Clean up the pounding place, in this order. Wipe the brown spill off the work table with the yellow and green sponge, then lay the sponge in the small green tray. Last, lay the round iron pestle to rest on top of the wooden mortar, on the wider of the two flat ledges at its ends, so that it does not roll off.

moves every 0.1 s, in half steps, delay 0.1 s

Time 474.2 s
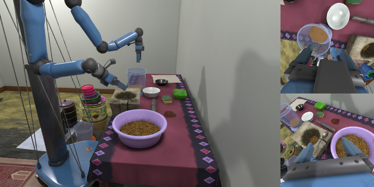C523 R472594499557564552564505423094e362563492 L498587637500600500490500400094e427553610

hold
R505494491498500498500 L507498495498504498500
R512486478493502497500 L518496487495508497500
R521476458487504498500 L533494478495514493500
R528466440481506497500 L546492470492522491500
R532458426479508496500 L556490462490526490500
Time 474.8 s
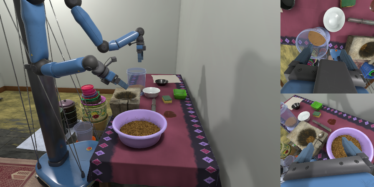C523 R475590492559566546563498422094e365563492 L504586633504600496482497402094e429552610

R532452415477512494500 L562488459488528488500
R529446410475514494500 L564490457487530486500
R523444409473514497500 L564488457489528484500
R515444408475514498500 L564486457491528483500
R508442407475516498500 L564486457491530481500
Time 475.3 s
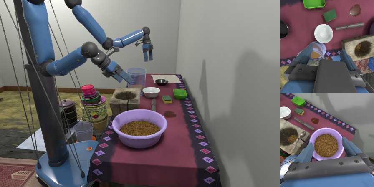C523 R483576468566572522553477418094e376564488 L521583622513598484455491411094e438547610

R504440406475518498500 L562488457491528481500
R498438407478520500500 L562488457491528481500
R493438410480522499500 L564486459493528481500
R487438411480522499500 L564486459494526479500
R481436412480522499500 L564486457494526479500
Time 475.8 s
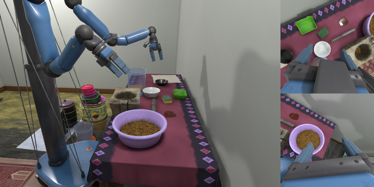C523 R482559442568573495537459417094e387563481 L539580610524593471431495428094e447540609

R475434413480524499500 L562488457494526479500
R469434416480524501500 L556488462494524479500
R464432419482524501500 L549488467497520480500
R458432424484526499500 L538490475498516486500
R455434429484528499500 L526494483498510490500
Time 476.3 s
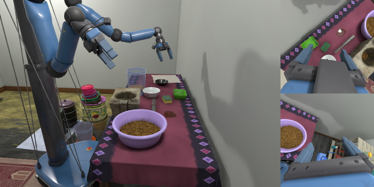C523 R474541419564569467519444419094e395561473 L554577599533586461417506445094e456531608

R455440439486524500500 L513496492499506494500
R459450452490520500500
R470464467492516499500
R480478479496510499500
R490488490498506500500
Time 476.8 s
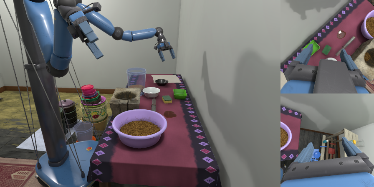C523 R464528405556565448503436423094e400558465 L557576597534585459415509448094e458528608

hold
hold
hold
hold
R500502500 L500502500
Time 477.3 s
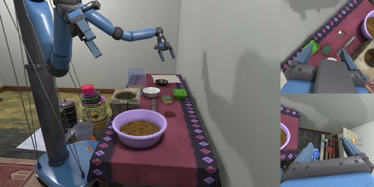C523 R463527405555565447502436424094e401557464 L557576597534585459415509448094e458528608

R500508500e498510502 L500508500e500510500
R498518502e498520500 L500516500e498522500
R498526502e500528500 L500526500e498530500
R500532500e500536500 L500534500e500536500
R502540500e498540502 L500542500e500540500
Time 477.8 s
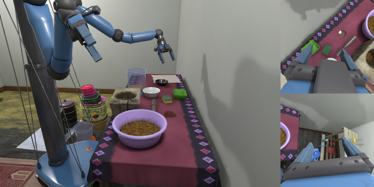C523 R463532405555565447502435424094e401561464 L557581597534585459415509448094e458532608

R500548500e493544505 L500548500e500542500
R500550500e491546508 L500548500e500542500
R500546500e495544505 L500544500e498542500
R500540500e498542500 L500540500e498542500
R498538500e500540500 L500540500e498542500
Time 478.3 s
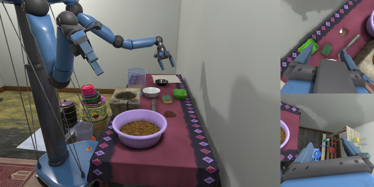C523 R463545405555565447502435424094e400573466 L557594597534585459415509448094e458543608

R498538498e498540500 L500540500e498542500
R500538498e500540500 L500538500e498542500
R500540500e500540500 L498538500e498542500
R500538502e500540500 L498538500e500542500
R500536500e500540500 L500538500e500540500
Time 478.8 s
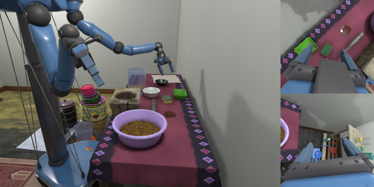C523 R463556405555565447502436424094e400584465 L557605597534585459415509448094e458554608

R500538500e498540500 L500540500e500540500
R500538500e498540500 L500538500e500540500
R500538500e500540500 L500536500e500540500
R498538500e498540500 L500538500e500540500
R498538500e498540500 L500538500e500540500
